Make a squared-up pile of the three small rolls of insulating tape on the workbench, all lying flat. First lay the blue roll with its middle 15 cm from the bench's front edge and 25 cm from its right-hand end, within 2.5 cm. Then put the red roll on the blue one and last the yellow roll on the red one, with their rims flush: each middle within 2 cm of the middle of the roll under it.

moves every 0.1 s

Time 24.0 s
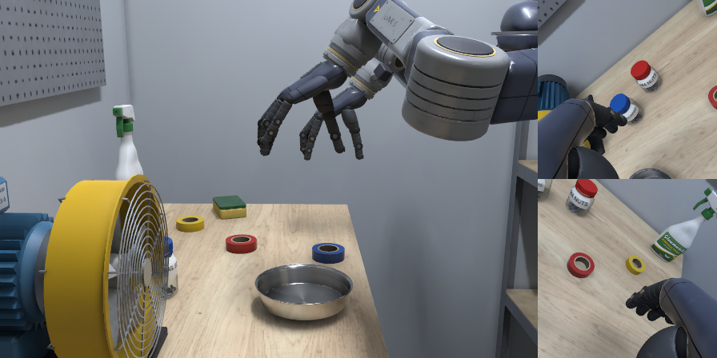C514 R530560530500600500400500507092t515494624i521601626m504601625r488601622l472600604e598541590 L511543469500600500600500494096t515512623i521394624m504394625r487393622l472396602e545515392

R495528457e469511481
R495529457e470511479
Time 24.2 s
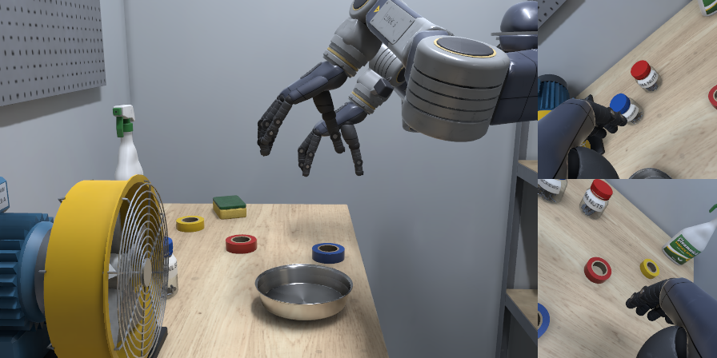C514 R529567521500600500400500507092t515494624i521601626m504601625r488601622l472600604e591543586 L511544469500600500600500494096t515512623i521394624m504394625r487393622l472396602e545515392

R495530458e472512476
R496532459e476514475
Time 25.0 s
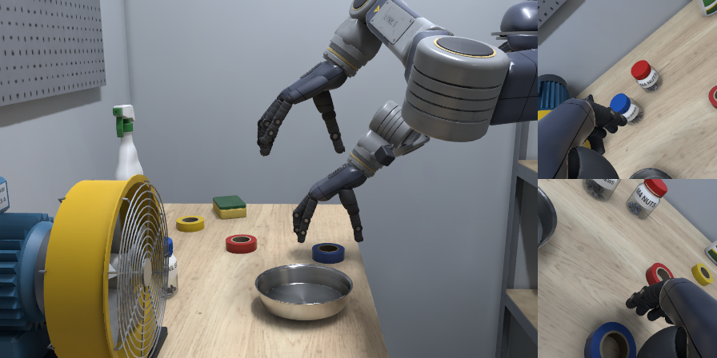C514 R525592497500600500400500507092t515494624i521601626m504601625r488601622l472600604e577554569 L511543469500600500600500494096t515512623i521394624m504394625r487393622l472396602e545515392

hold
hold
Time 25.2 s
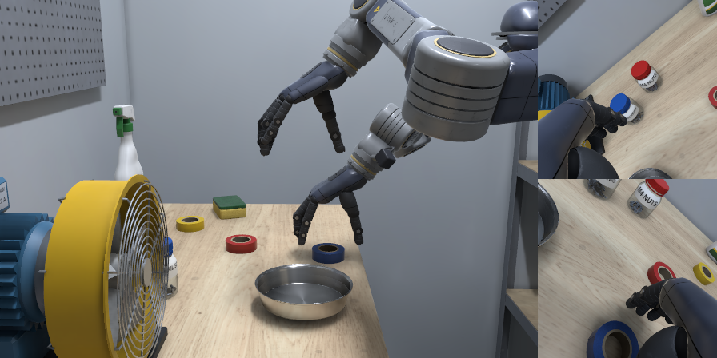C514 R525592497500600500400500507092t515494624i521601626m504601625r488601622l472600604e578555569 L511543469500600500600500494096t515512623i521394624m504394625r487393622l472396602e545515392

hold
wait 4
R501506501t500505500i500496500m500495500r500495500l500499500
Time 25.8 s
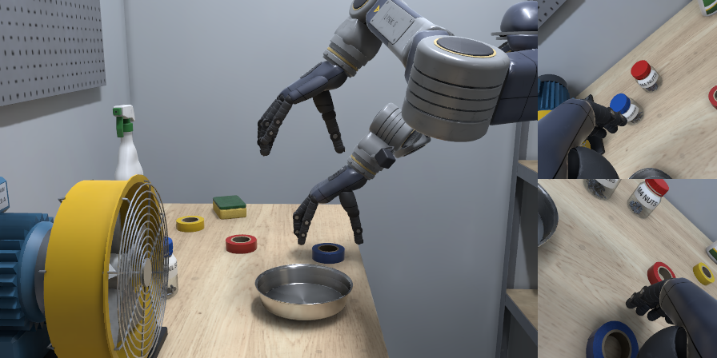C514 R525592497500600500400500507092t515494624i521601626m504601625r488601622l472600604e578555569 L511543469500600500600500494096t515512623i521394624m504394625r487393622l472396602e545515392

R501513501t500512500i500489500m500488500r500488500l501494503
R501514501i500489500m500488500r500488500
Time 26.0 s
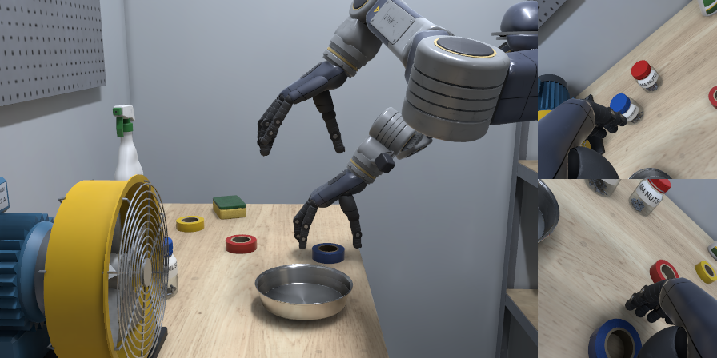C514 R525595497500600500400500507082t515499625i521596626m504596625r488596622l472599605e579556569 L511543469500600500600500494096t515512623i521394624m504394625r487393622l472396602e545515392

R500510500501500501500t500510500i500490500m500488500r500488500l500493503
R501505499t500511500i500490500m500488500r500488500l500491503
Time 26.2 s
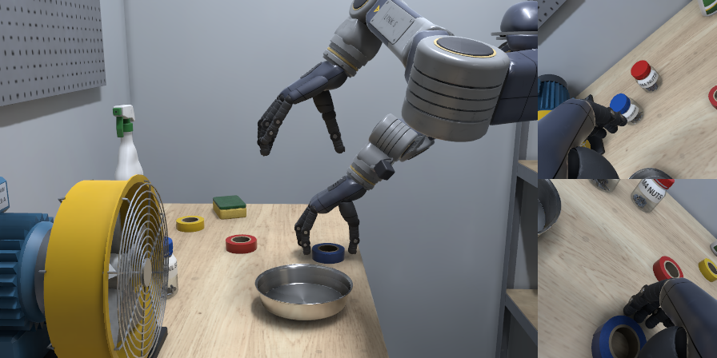C514 R525598498500600500400500507068t515505625i521589626m504588625r488588622l473594607e580557569 L511543469500600500600500494096t515512623i521394624m504394625r487393622l472396602e545515392

R501502499500500500500t500512500i500490500m500488500r500489500l500490502
R501500500i500491500m500495500r500495500l500492501
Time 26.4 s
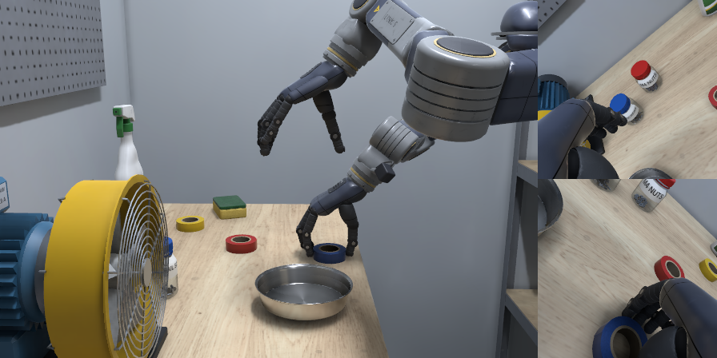C514 R525598497500600500400500507056t515511625i521582626m504582626r488580622l472588609e580557569 L511543469500600500600500494096t515512623i521394624m504394625r487393622l472396602e545515392

Rt500501500i500501500m500500499r500498500l500493500
Rt500508499i500500499m500499499
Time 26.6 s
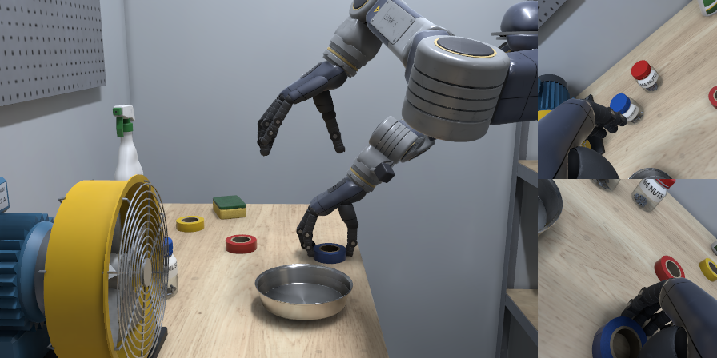C514 R525598497500600500400500507056t515510625i521581626m504582626r488579622l472583609e580557569 L511543469500600500600500494096t515512623i521394624m504394625r487393622l472396602e545515392

Rt500515498i500496499m500496499
Rt500516498i500493499m500495499
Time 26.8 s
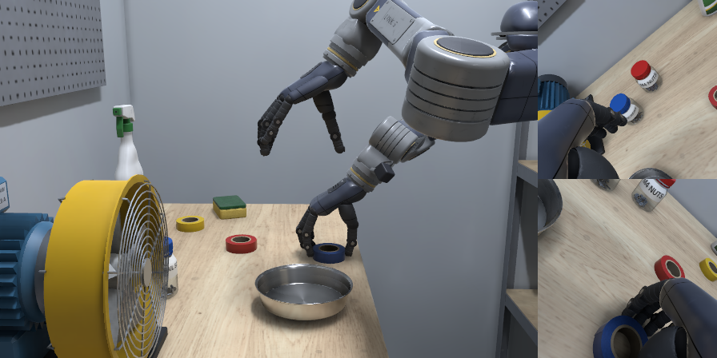C514 R525598498500600500400500507055t515513624i521583625m504583625r488579622l472581609e580557569 L511544469500600500600500494096t515512623i521394624m504394625r487393622l472396602e545515392

Rt500517498i500490499m500491499r500497500l500497500
R501498500i499489499m500490499
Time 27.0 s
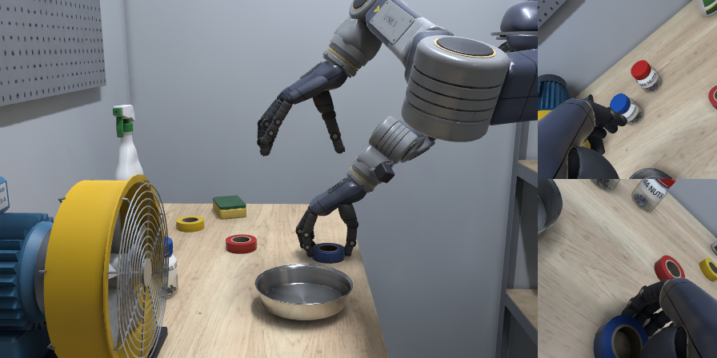C514 R525598498500600500400500507054t515513624i521582625m504583625r488578622l472580609e580557569 L511544469500600500600500494096t515512623i521394624m504394625r487393622l472396602e545515392

R500492502t501516498r500497500l500497500e497494502
R497485506e496490505
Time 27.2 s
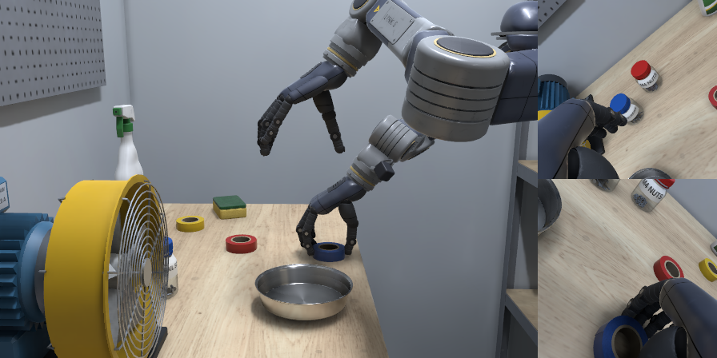C514 R525597498500600500400500507054t515513624i521581625m503582625r488576622l472578609e579556570 L511543469500600500600500494096t515512623i521394624m504394625r487393622l472396602e545515392

R492481515
R486481524
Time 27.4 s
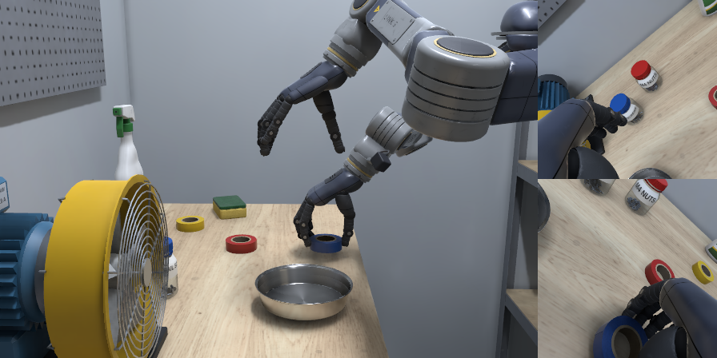C514 R523593501500600500400500507054t516513624i521581625m503582625r488575622l472577609e579554572 L511544469500600500600500494096t515512623i521394624m504394625r487393622l472396602e545515392

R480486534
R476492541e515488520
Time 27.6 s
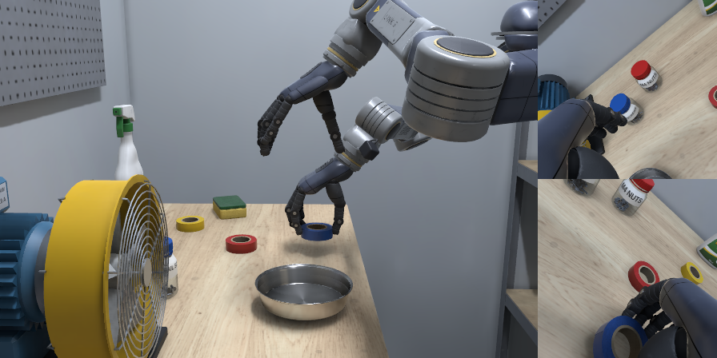C514 R519590508500600500400500507054t516513624i521581625m503582625r488575622l472577609e582551575 L511544469500600500600500494096t515512623i521394624m504394625r487393622l472396602e545515392

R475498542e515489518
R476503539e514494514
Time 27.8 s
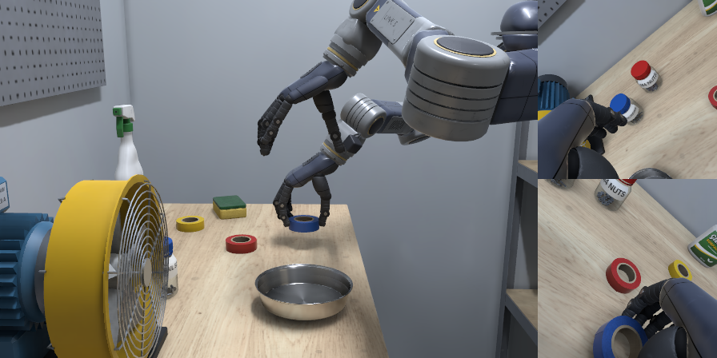C514 R513589518500600500400500507054t516513624i521581625m503582625r488575622l472577609e586549580 L511543469500600500600500494096t515512623i521394624m504394625r487393622l472396602e545515392

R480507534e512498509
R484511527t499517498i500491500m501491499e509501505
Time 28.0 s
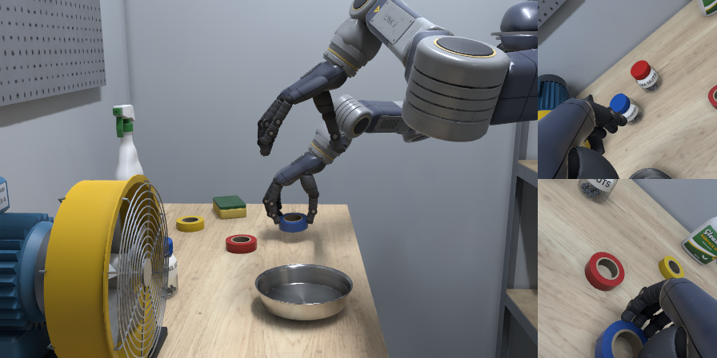C514 R508591526500600500400500507041t516520624i520575625m503577625r487576622l472577609e588548582 L511544469500600500600500494096t515512623i521394624m504394625r487393622l472396602e545515392

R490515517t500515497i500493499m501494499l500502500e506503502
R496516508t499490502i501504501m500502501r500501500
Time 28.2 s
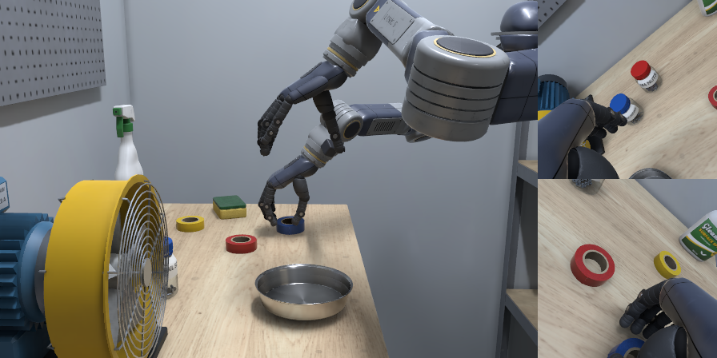C514 R506594530500600500400500507027t515530622i520572625m504573624r488575622l472578609e590549582 L511544469500600500600500494096t515512623i521394624m504394625r487393622l472396602e545515392

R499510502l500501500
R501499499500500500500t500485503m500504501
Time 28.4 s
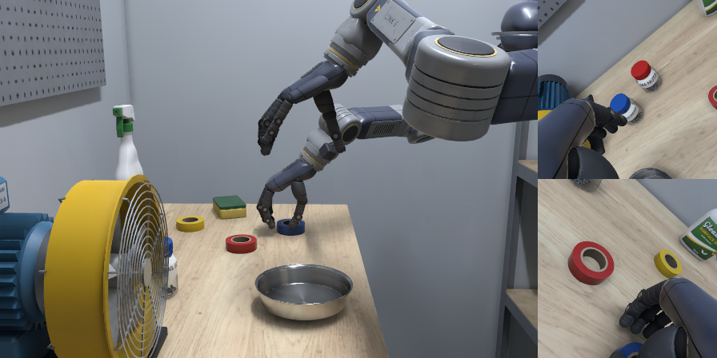C514 R505595531499600500400499507030t516529622i521575625m504575625r488576622l472579609e590549582 L511543469500600500600500494096t515512623i521394624m504394625r487393622l472396602e545515392

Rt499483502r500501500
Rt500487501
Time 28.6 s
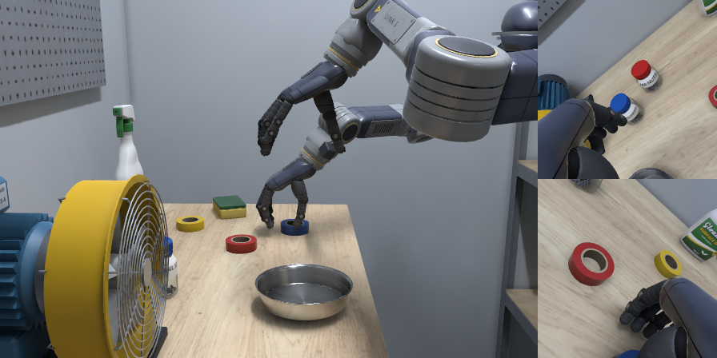C514 R505595530500600500400500506041t515520624i521576626m504576625r488576622l472579609e590549582 L511544469500600500600500494096t515512623i521394624m504394625r487393622l472396602e545515392

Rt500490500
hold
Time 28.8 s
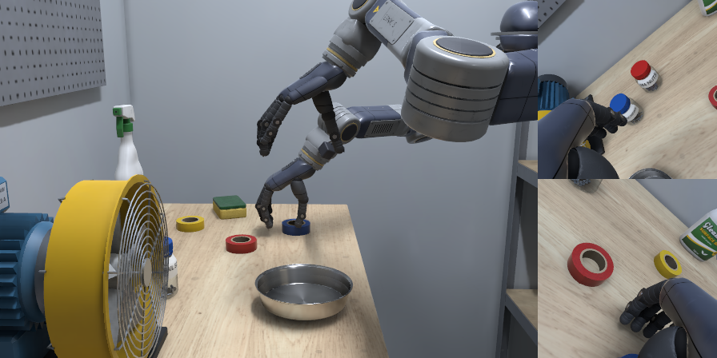C514 R505595531500600500400500506046t515515624i521576626m504576625r487577622l472579609e590549582 L510544469500600500600500494096t515512623i521394624m504394625r487393622l472396602e545515392

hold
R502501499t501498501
